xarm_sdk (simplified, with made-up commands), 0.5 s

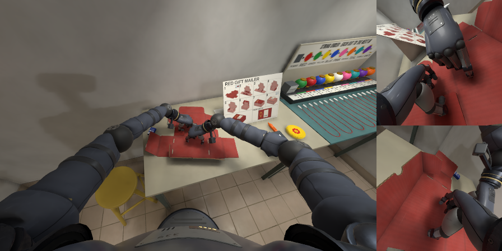R 537 -36 797, 1 1 -100, 16 99 1, 51, tips 15 0 124, 16 88 125, 6 44 73, -10 41 64, -21 40 58. L 631 3 791, 2 -9 -100, -14 99 -9, 30, tips 16 -15 107, 16 -78 108, 6 -43 74, -10 -40 66, -22 -39 60. Base. Head 0 50. Camera 121 0 1443, 65 0 -76, 0 -100 0
right.set_servo_cartesian([537.2, -36.1, 796.5, 179.4, 0.6, 170.8])
right.set_gripper_position(448)
right.move_thumb(15.3, 0.1, 124.3)
right.move_index(16.1, 87.7, 125.3)
right.move_middle(6.4, 43.7, 72.5)
right.move_ring(-10.3, 40.6, 64.5)
right.move_little(-21.3, 39.6, 58.3)
left.set_servo_cartesian([630.9, 3.3, 790.7, -174.8, 0.3, -171.7])
left.set_gripper_position(268)
left.move_thumb(16.4, -15.4, 107.0)
left.move_index(15.9, -77.8, 107.6)
left.move_middle(6.3, -43.4, 74.2)
left.move_ring(-9.8, -40.1, 66.1)
left.move_little(-21.5, -38.9, 59.8)
base.move(0.0, 0.0, 0.0)
head.move(0.1, 50.1)

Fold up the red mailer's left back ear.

right.set_servo_cartesian([536.0, -41.0, 774.4, 180.1, 0.1, 170.5])
right.set_gripper_position(444)
right.move_thumb(15.2, 2.4, 124.7)
right.move_index(15.0, 91.0, 125.4)
right.move_middle(6.4, 43.7, 72.2)
right.move_ring(-10.4, 40.8, 64.5)
right.move_little(-20.9, 39.5, 58.4)
left.set_servo_cartesian([635.0, 30.4, 817.7, -174.9, -0.1, -171.1])
left.set_gripper_position(315)
left.move_thumb(14.2, -11.3, 112.1)
left.move_index(14.9, -81.7, 113.6)
left.move_middle(6.3, -43.4, 74.3)
left.move_ring(-9.8, -40.1, 65.3)
left.move_little(-21.4, -38.9, 59.9)
head.move(0.2, 50.0)
